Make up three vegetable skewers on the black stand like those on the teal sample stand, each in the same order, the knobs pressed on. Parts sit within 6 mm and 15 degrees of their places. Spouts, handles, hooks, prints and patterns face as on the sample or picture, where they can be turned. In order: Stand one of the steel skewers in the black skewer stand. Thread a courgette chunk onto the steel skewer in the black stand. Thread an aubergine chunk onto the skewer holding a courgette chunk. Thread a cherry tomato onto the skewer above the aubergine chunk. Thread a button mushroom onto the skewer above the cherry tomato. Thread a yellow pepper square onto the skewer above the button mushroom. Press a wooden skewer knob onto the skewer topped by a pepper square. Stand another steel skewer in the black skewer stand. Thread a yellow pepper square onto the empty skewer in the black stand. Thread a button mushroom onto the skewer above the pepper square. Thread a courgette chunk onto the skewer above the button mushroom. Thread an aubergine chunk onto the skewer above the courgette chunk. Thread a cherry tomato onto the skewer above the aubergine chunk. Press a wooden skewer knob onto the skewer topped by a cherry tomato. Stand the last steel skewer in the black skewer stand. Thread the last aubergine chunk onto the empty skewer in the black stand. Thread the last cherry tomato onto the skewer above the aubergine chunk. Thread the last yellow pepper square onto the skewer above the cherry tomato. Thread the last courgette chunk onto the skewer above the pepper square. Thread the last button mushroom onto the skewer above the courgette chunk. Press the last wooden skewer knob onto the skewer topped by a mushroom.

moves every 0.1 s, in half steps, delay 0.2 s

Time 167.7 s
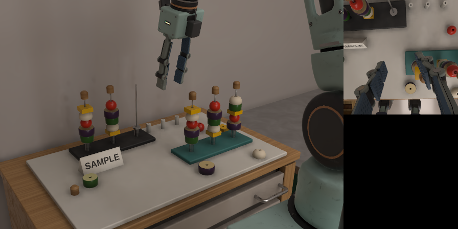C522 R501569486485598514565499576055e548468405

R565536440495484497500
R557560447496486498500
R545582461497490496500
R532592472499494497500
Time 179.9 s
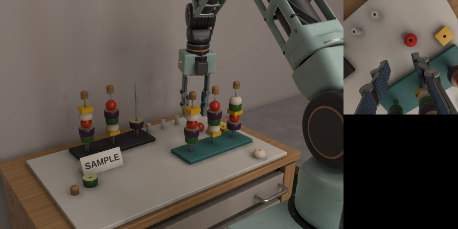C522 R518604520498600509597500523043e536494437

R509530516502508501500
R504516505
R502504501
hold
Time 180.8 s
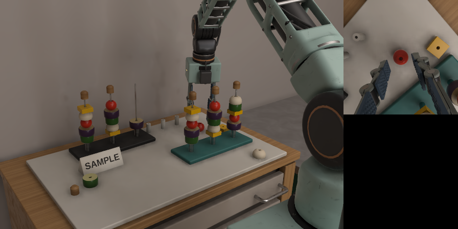C522 R522611526499599510599500511043e536501442

R502510505
R501512503
R499512502
R500512500
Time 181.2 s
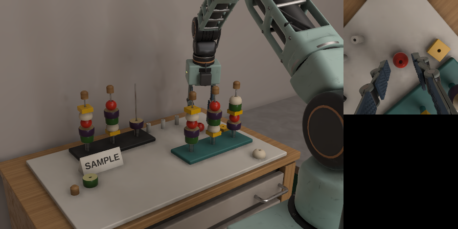C522 R522613528499599510599500511043e536502443

R500510500
R500512500
R500512500
R500512500
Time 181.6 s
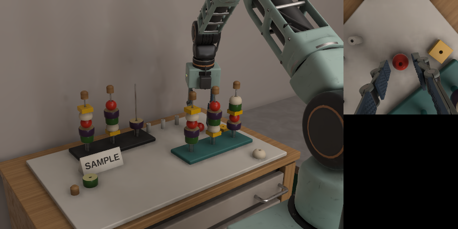C522 R522615528499599511599500511043e536503444

R500512500
R500510500
hold
hold
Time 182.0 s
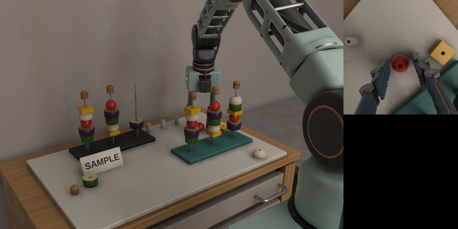C522 R522618528499599510599500511043e536505445

R500498500500502500489
hold
hold
hold
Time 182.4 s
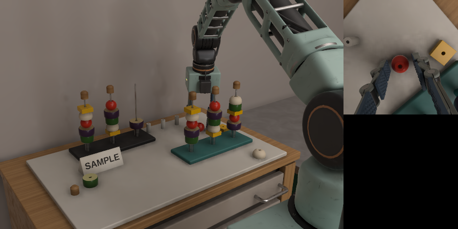C522 R522618528499599510599500510041e536505445

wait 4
R499500502500498500497
hold
R500502500500500500500
hold
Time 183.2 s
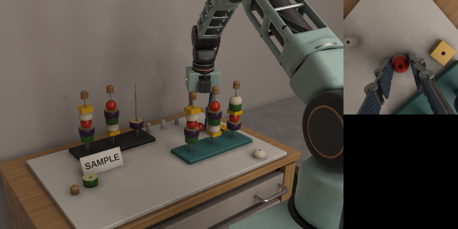C522 R522618528499599510599500511032e536505445

hold
hold
R500500500
hold
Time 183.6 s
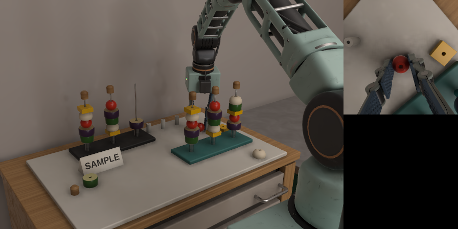C522 R522618528499599511599500511029e536505445

hold
R500500500500500500503
hold
hold
R500500500500500500496
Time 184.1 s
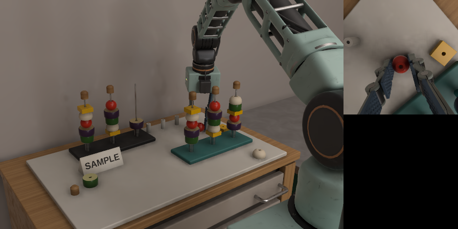C522 R522618528499599510599500511030e536505445

hold
hold
hold
hold
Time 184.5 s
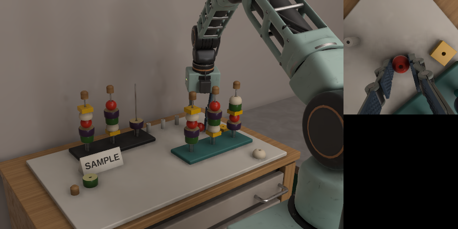C522 R522618528499599510599500511029e536505445

hold
R498482499
R494462499
R481440494500494500500
R463426489500488500500
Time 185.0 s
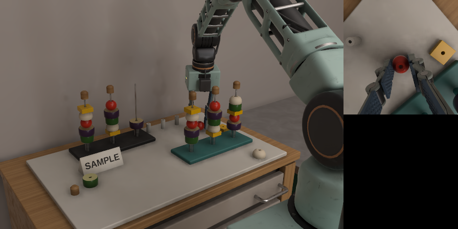C522 R521616528499599511599500511029e536504445

R445416484500484500500
R434418479500480500500
R425422479500476500500
R423426478498476499500
